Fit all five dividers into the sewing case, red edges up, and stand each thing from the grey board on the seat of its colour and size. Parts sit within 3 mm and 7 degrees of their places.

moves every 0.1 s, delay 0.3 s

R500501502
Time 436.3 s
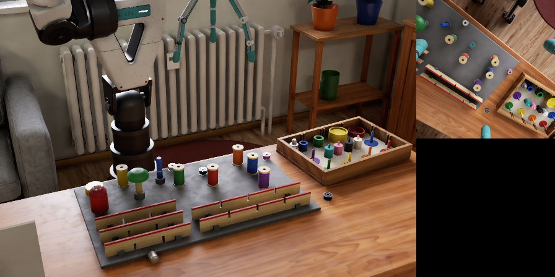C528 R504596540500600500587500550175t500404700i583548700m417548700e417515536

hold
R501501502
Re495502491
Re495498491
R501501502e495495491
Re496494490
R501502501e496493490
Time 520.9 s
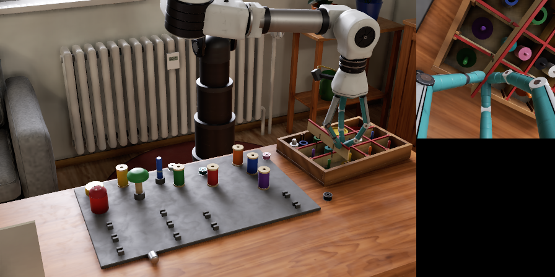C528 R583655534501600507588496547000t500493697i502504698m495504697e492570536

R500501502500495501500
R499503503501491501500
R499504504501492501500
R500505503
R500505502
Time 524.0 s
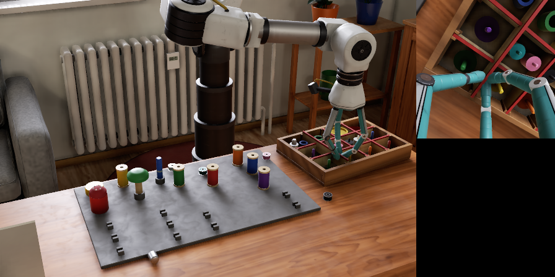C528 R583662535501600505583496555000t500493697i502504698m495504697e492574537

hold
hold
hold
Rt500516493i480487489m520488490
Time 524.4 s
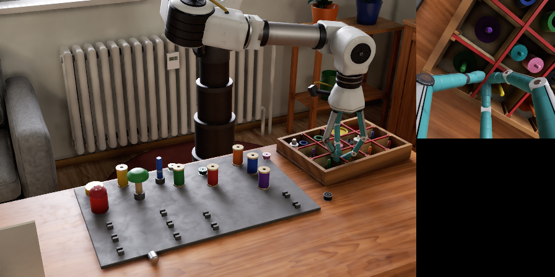C528 R583664534501600506583496555000t500493697i502504698m495504697e493575538

Rt500502499i498499499m502499499
Rt500499500i501500500m499500500
Rt500499500i501500500m499500500
Rt500499500i501500500m499500500
Rt500498500i502501500m499501500
Rt500494501i509503500m496502501
Rt500493501i511504500m495502501
Rt500496501i507502500m496502501
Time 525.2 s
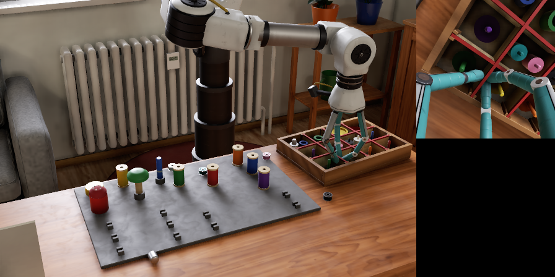C528 R583665535501600505583496555004t500490698i504506699m492505698e493575538

Rt500500501m497501501
Ri504500501
Rm499501500
Ri505500502
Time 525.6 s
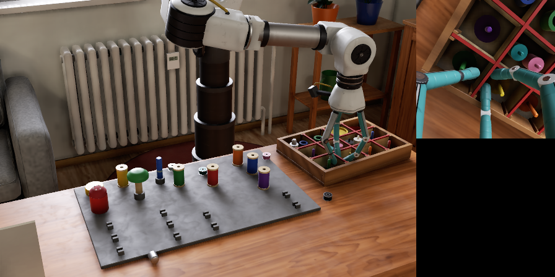C528 R583665534501600505583496555017t500483699i511508698m488507699e493575538

Rt500499500
Ri506500502
hold
R499497502t500496500i511503502m496502501
R499488502t500493500i514505501m493504500
R497477500500504500500i516506501m494503500e492488495
R494469498499511500500i514505501
R487468491499517500500i504502500
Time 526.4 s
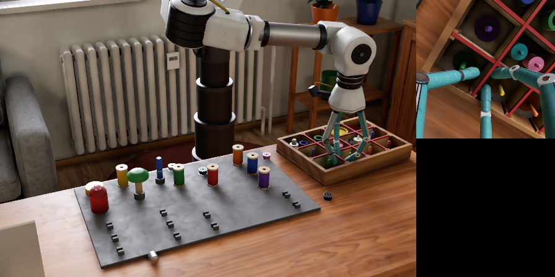C528 R583664534501600506583496555021t500482700i513508699m485509699e493575538

R479475484499521500500i495499500
R473483479500522500500i493498499
R469489477500523500500
R468494476500523501500
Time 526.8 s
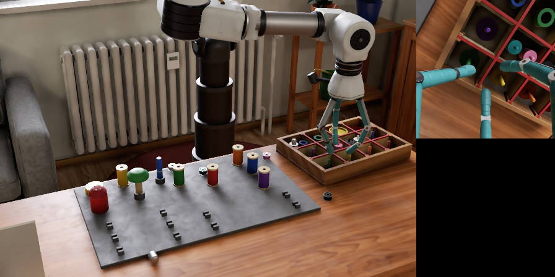C528 R581655533502600504589496546039t500476700i528514700m479512699e489570536

R468497476500523501500e466499496
R468500475500523501500i499500500e468498497
R468501475500522501500
R468502476500522501500
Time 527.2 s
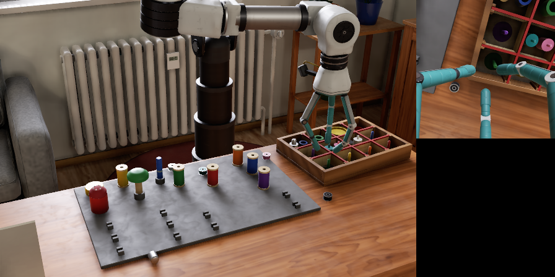C528 R571650525503600504598496520035t500476700i521512699m479512699e478568533

R468502476499522501500
R468502476499523501500
R468502476499523501500
R468502476500523500500
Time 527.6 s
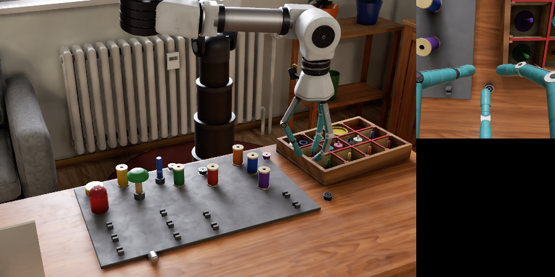C528 R559650515503600503600497492035t500476700i521512699m479512699e468567532

R468502475500523500500
R468502475500523500500e477499502
R468502475499522501500
R468502476499522501500
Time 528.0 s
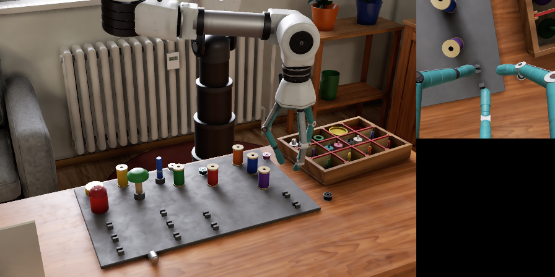C528 R549651507503600501595497468035t500476700i521512699m479512699e458567533

R468501476500522501500
R468502476500523501500
R468502476500523501500
R468502476500523501500
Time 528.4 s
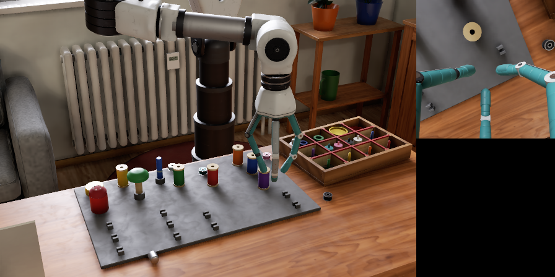C528 R536651497503600500580497440035t500476700i521512699m479512699e450567534

R468501476500522500500
R468501475500522500500e490500503
R468502476500523501500e494501502
R468502476500523501500e495500502
